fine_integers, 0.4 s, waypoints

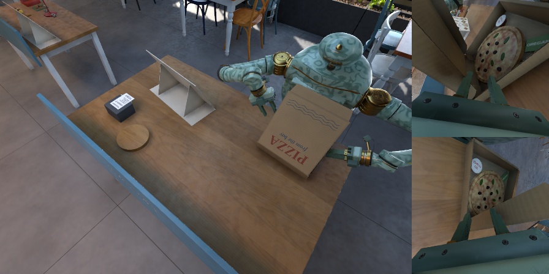R 442 -123 164, -13 58 -80, -30 75 59, 43. L 443 193 108, 16 -89 -42, -38 34 -86, 35. Base. Camera 1199 83 924, -46 -37 -80, -63 78 0
44160,-12313,16399,5154,-29159,-9757,4257,44348,19295,10842,6366,-25048,16377,3526,0,0,0

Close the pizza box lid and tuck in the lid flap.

45704,-6436,20057,12652,-29853,-4722,4311,47154,19909,10869,7380,-24575,17561,8034,6,13,2
